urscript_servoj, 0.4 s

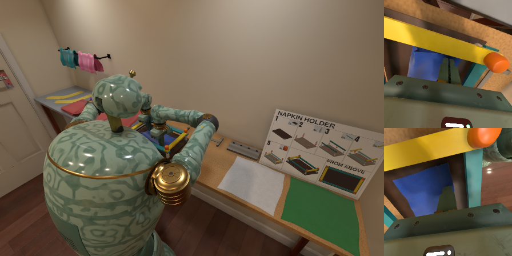R joints 112 -3 -96 92 129 -100 34, 433 90 38, -5 0 -100, -100 -1 5, 0. L joints 96 55 -76 110 125 -118 7, 519 265 38, 1 0 -100, 100 5 1, 2. Torso joints 173. Base. Camera -130 -466 687, 70 43 -57, 52 -85 0
servoj([1.9611, -0.0455, -1.6779, 1.6006, 2.2538, -1.7468, 0.5870]) # right
rq_move(255) # right
servoj([1.6673, 0.9541, -1.3286, 1.9151, 2.1821, -2.0665, 0.1237]) # left
rq_move(250) # left
set_torso([0.173])
set_base([0.000, 0.000, 0.0000])

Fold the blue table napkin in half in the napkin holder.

servoj([1.9585, -0.0426, -1.6821, 1.6213, 2.2242, -1.7340, 0.6004]) # right
servoj([1.6477, 0.9693, -1.3097, 1.9494, 2.1172, -2.0350, 0.1181]) # left
rq_move(243) # left
set_base([0.000, 0.000, 0.0001])
